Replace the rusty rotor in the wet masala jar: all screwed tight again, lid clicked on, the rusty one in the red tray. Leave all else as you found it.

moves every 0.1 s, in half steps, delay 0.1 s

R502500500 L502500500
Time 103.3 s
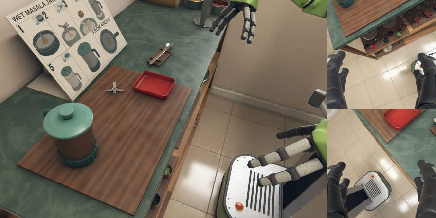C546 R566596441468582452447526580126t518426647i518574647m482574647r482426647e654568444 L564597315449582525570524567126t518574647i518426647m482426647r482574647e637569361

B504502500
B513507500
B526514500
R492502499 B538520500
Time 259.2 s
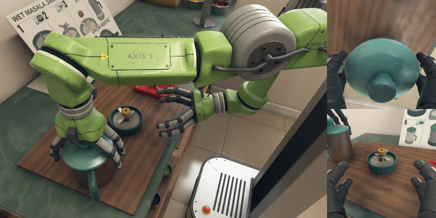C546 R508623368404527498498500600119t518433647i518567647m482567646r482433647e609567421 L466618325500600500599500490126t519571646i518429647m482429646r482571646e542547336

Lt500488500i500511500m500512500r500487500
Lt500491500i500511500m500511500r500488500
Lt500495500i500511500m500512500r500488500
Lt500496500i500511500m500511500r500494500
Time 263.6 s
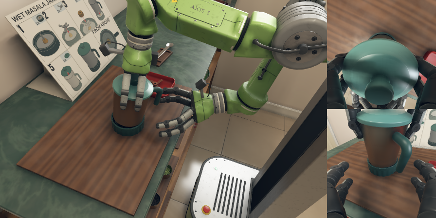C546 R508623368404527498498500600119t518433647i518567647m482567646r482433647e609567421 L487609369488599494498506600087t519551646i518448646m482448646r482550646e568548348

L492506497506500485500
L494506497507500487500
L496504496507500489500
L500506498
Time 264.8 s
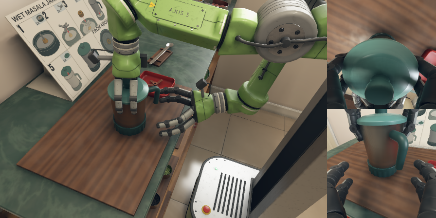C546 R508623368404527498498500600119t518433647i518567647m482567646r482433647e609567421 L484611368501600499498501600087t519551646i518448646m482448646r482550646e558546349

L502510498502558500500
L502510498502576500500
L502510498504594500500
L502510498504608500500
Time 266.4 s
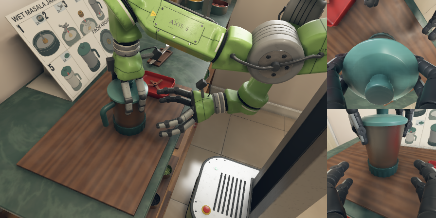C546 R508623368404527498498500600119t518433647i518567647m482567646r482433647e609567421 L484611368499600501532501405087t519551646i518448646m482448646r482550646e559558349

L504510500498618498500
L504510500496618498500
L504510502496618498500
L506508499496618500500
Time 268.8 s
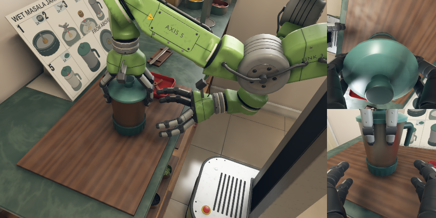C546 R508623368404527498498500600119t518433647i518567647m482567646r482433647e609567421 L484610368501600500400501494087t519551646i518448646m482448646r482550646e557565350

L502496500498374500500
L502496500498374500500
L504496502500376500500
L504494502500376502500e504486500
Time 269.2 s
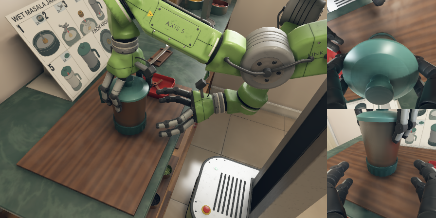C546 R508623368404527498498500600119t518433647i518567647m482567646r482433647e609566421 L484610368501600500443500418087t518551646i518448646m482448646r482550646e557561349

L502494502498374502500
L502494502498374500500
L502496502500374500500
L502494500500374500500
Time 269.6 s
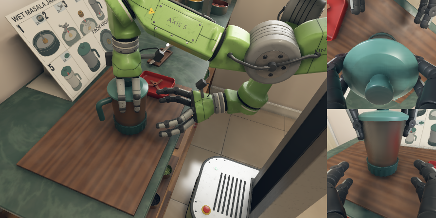C546 R508623368404527498498500600119t518433647i518567647m482567646r482433647e609566421 L484610368501600500528499404087t519551646i518448646m482448646r482550646e558558349

L504496500500374500500
L504496502500376500500e502486500
L504494502498376500500
L502494502498374500500
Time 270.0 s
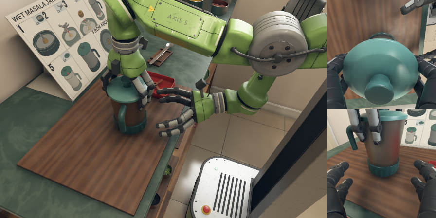C546 R508623368404527498498500600119t518433647i518567647m482567646r482433647e609566421 L484610368501600500592499462087t518551646i518448646m482448646r482550646e558553349

L502496502498374502500e502486500
L502496502500374502500e502496500
L504494502500374500500e500500500
L504494500500374500500
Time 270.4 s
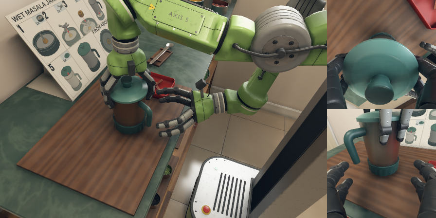C546 R508623368404527498498500600119t518433647i518567647m482567646r482433647e609566421 L484610368500600500587500549087t519551646i518448646m482448646r482550646e559551349

Re500498500 L502494500498374500500e498502500
L502496502498378500500
L502498502500390500500
L504500502500410500500
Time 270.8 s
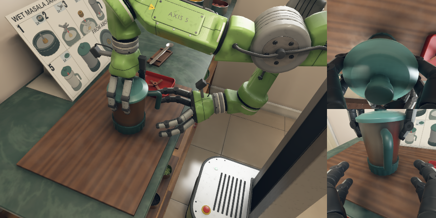C546 R508623368404527498498500600119t518433647i518567647m482567646r482433647e609566421 L484610368501600500517500599087t518551646i518448646m482448646r482550646e559551349

L504510502500446500500
L504518502498484500500
L502512500500530500500
L504510500500570500500
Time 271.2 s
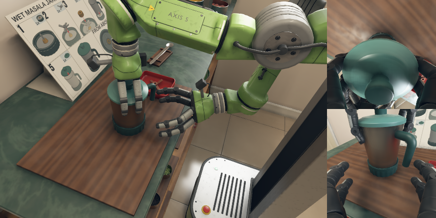C546 R508623368404527498498500600119t518433647i518567647m482567646r482433647e609566421 L484611368500600500475500597087t518551646i518448646m482448646r482550646e558549349

L504510500502600500500
L504510500502616500500
L506510497504624500500
L506510499504626500500
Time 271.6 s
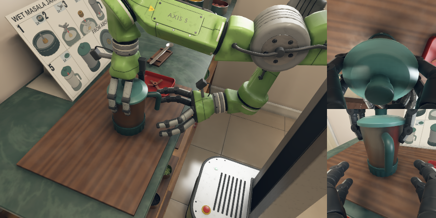C546 R508623368404527498498500600119t518433647i518567647m482567646r482433647e609566421 L484611368500600499535501594087t518551646i518448646m482448646r482550646e558551349

L506510499502628498500
L504510500502628498500
L504510500504626496500
L504510500504624496500
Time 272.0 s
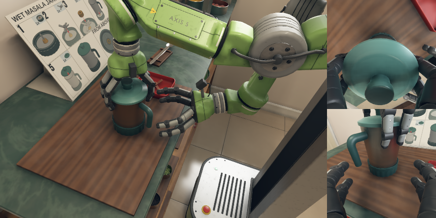C546 R508623368404527498498500600119t518433647i518567647m482567646r482433647e609566421 L484612368499600499595501532087t518551646i518448646m482448646r482550646e559555349

L504510500502626496500
R500500500 L506510499502626496500
R488504501 L506510499500626496500
R474512503 L506510499500626496500
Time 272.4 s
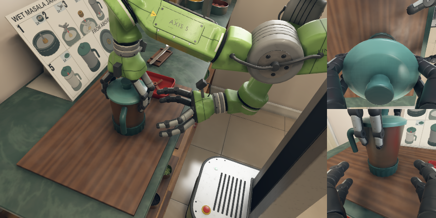C546 R508623368404527498498500600119t518433647i518567647m482567646r482433647e609566421 L484612368499600500585501448087t518551646i518448646m482448646r482550646e559558349

R448524504 L506510501497626494500
R428532504 L506510501497626494500
R422530505 L506510499498626496500
R434524503 L506512499498624496500
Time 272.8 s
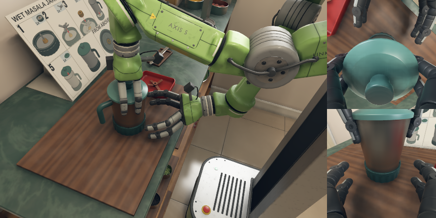C546 R498628368404526499499500600119t518433647i518567647m482567646r482433647e602568416 L484612368499600501514501401087t518551646i518448646m482448646r482550646e558561349

R454514501 L506510499496612498500
R474506501 L506510499496592498500
R490500501 L508510499496556498500t500467497i500558485m500557484r500445484
L508510497496524498500
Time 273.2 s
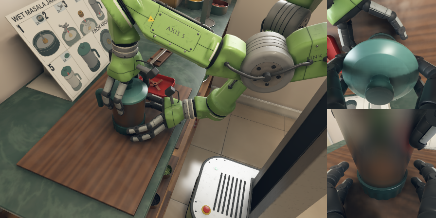C546 R488631369404526499499500600119t518433647i518567647m482567646r482433647e594569411 L483612369500600502441501419087t518550646i518448646m482448646r482550646e557564349

R502500500502500500500
hold
Lt500466496i500560483m500558483r500444483
Li500561482m500559482r500443483
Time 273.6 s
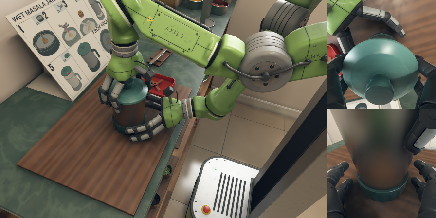C546 R487632369404527499499500600119t518433647i518567647m482567646r482433647e593569411 L484612369500600502434502425087t519551646i518448646m482448646r482550646e557564349

hold
Rm500485501r500514501
Rm500471504r500529504
Rm500471503r500529503
Rm500473501r500526501 Lt499465496i500560483
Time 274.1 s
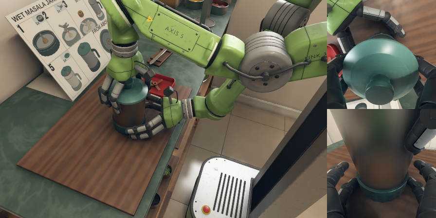C546 R487632369404527499499499600119t518433647i518567647m482555648r482447649e593569411 L484612369500600502434502425087t519550646i518448646m482448646r482550646e557564349

R502498500m500471500r500529499
L508510497
hold
Rm500472499
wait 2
L508514497496508500500
L508518497496518500500
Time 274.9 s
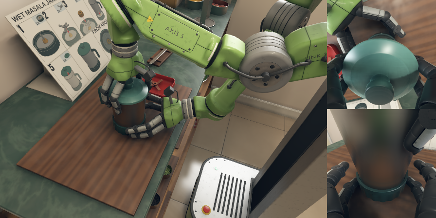C546 R487632369404527499499499600118t518433647i518567647m482554649r482448649e594569411 L484612369500600502434502425087t519550646i518448646m482448646r482550646e557564349

L508522497496532500500
L508524497496542498500
L508524497496544498500
L508524497496540500500
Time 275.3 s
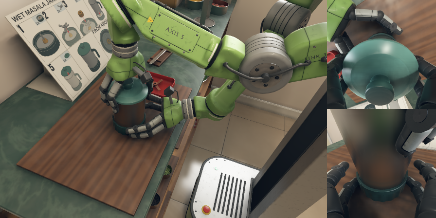C546 R487631369404527499499499600118t518433647i518567647m482554649r482448649e593569411 L484612369500600502421502438087t519550646i518448646m482448646r482550646e556565349

L508524497496532500500
L507524495496526500500i500559484m500559483
L509524495
hold
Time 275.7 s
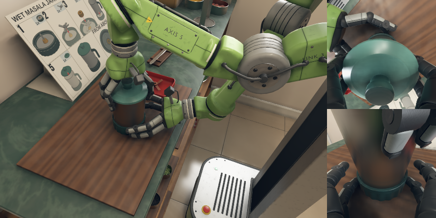C546 R488632369404527500500500600118t518433647i518567647m482554649r482448649e593569411 L483612369500600502411501455087t519550646i518448646m482448646r482550646e556565349

hold
L509524493496520500500
L509524495496530500500
hold
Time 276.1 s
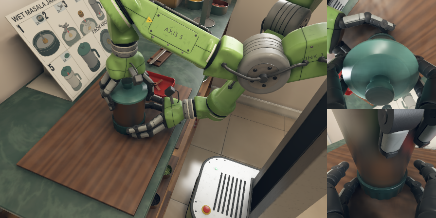C546 R488632369404527500500500600118t518433647i518567647m482553648r482449650e594569411 L483612369500600502409501459087t519550646i518448646m482448646r482550646e556565349

L509524493496514500500
hold
hold
Rm500481500r500520499 L511508493
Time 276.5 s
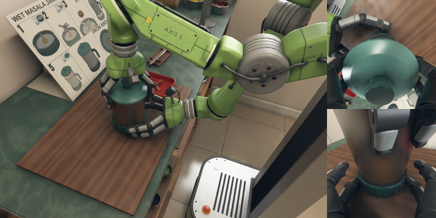C546 R489632369404527501501500600118t518433647i518567647m482552648r482449650e594568411 L483612369500600502406501466087t519550646i518448646m482448646r482550646e556566350

R494496497m500493501r500507500 L511496493
R506490497i500501500m500500501r500499500 L507494493
R524484499t500498500i500502500m500501501
R559472503t500497500i500503500m500502500r500500501
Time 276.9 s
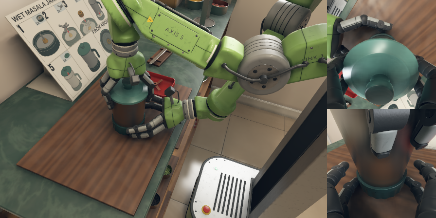C546 R488631368404527500500499600119t518433647i518567647m482553648r482447649e594568411 L484612368500600501406501467087t519551646i518448646m482448646r482550646e557566349

R589462506t500496500i500503500m500503500r500499501
R603456506t500499500m500509499r500494500 L502492498498500500500
R605454504t500501500i500499500m500511499r500491498 L488490487498496500500
R601458503500500502500t500503500i500498500m500510498r500490497 L464488468498490500500
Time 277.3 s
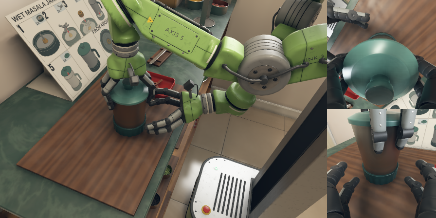C546 R503624369404527498498500600126t518429647i518571647m482556649r482445650e606567420 L484612368501600500405501469087t519551646i518448646m482448646r482550646e557566349

R593460500i500496500r500492497 L446492452500484500500
R570470500t500502500m500504499r500494498 L433490441500480502500
R548480501 L430490433500480502500
R526490501 L430488431500478502500
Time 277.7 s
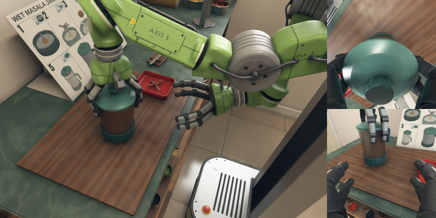C546 R521616369404527498498500600119t518432647i518567647m482566647r482435647e616563429 L474611359502600500409501459087t519551646i518448646m482448646r482550646e548563348

L430490431498478502500
L434492437498478502500
L441494444498482504500
L460500462498486504500
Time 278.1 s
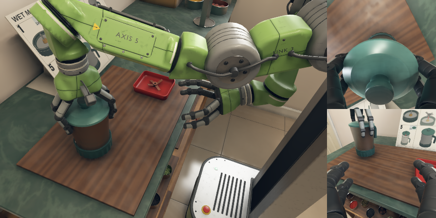C546 R524615369404527498498500600118t518433647i518567647m482567647r482434647e617562430 L460610345502600500416502446087t519551646i518448646m482448646r482550646e535558343

L477504478
L495506493500496502500
L500502500
hold
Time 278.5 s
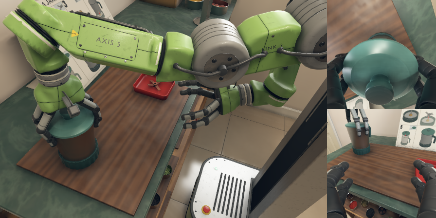C546 R524615369404527499498499600118t518433647i518567647m482567647r482434647e617562430 L453612339501600500420501440087t519551646i518448646m482448646r482550646e530556341

hold
hold
hold
hold
L504500502t500482500i500532497m500533497r500469497
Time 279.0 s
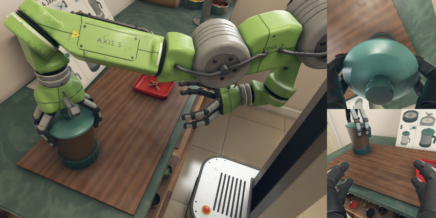C546 R524615369404527499498499600118t518433647i518567647m482567647r482434647e617562430 L453612339501600500420501440087t519551646i518448646m482448646r482550646e530556341

Lt500499500i500500501m500500501r500500501
Lt500501500i500499500m500499500r500501500
Lt500501500i500499500m500499500r500501500
Lt500501500i500499500m500499500r500501500
Lt500502500i500498500m500498500r500502500
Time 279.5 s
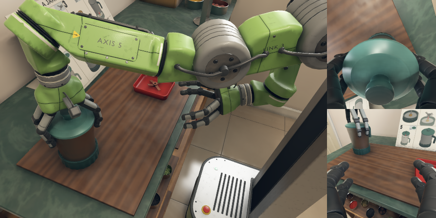C546 R524615369404527499498499600118t518433647i518567647m482567647r482434647e617562430 L453612339501600500420501440093t519554646i518445646m482445647r482553646e530556341

Lt500508500i500492500m500492500r500509500
Lt499515500i500487500m500486500r500514500
L502502502t499519499i500483500m500483500r500517500
L502510502t499513500i500488500m500488500r500513500
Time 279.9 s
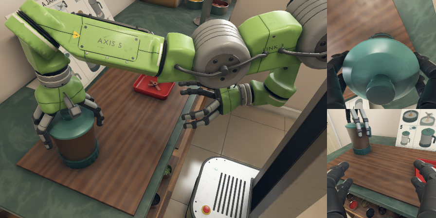C546 R524615369404527499498500600118t518433647i518567647m482567647r482434647e617562430 L453612339501600500420501440114t519565646i518435647m482435647r482563646e530556341

L502518500t500505500i500495500m500495500
L502522500
L502522500t500499501
L504520502
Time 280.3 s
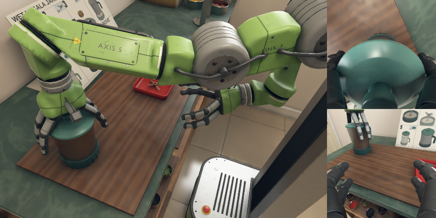C546 R525615369404527499498500600118t518433647i518567647m482567647r482434647e617562430 L453616339501600500420501440126t518574646i518425646m482425646r482573646e530557341

L504524500
L502530500i500503501m500503501
L504534500t500497501i500504502m500504502
L504536500i500506503m500506502
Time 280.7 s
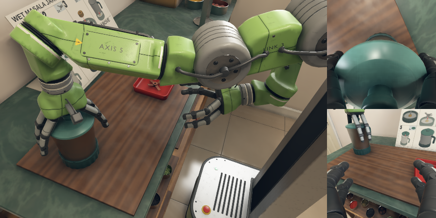C546 R525615369404526498498500600118t518433647i518567647m482567647r482434647e617562430 L453616339500600501420500441126t518576646i518423645m482423645r482573646e529557341

Lt500496501i500507503
Li500509504m500507503r500499501
Lt500496501m500506503
Li500510504m500506503r500498501
L504532500m500507503
L504524500t500498501i500511504m500508503
L504510500498500498500i500510504r500497501
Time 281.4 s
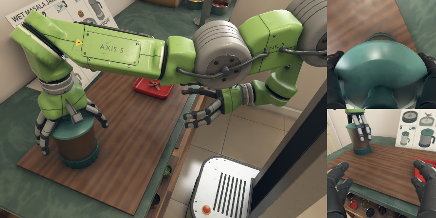C546 R525615369403526498498500600118t518433647i518567647m482567647r482434647e617562430 L453617340500600501420500441126t518572646i518425645m482425646r482574646e529557341

L504482500t500498502i500509504m500507503r500497501
L502452500i500508504m500506503r500497501
L500424500498498502500i500505503r500497501
L504412502500496502500t500501499i500502501m500498499r500501500
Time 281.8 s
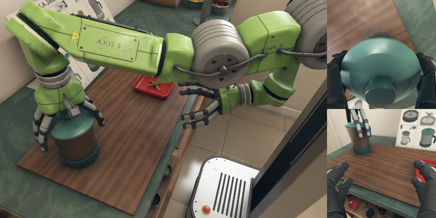C546 R524615369404527499498500600118t518433647i518567647m482567647r482434647e617562430 L453611339501600500420500441122t518571648i518433649m482432649r482572647e530556341

L508408501498490502500t500502499i500498500m500495498e496472500
L510412501497484506500i500494498
L512424503494480519500i500493497
L518434502491480531500
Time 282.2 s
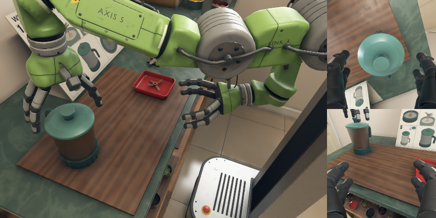C546 R525615369404527499498500600118t518433647i518567647m482567647r482434647e617562430 L454593339496600498425496434126t518572647i518431649m482428647r482573647e530551341

L527442503489482542500
L531446505489482548500
L533450504489484549500
L528454503491486547500
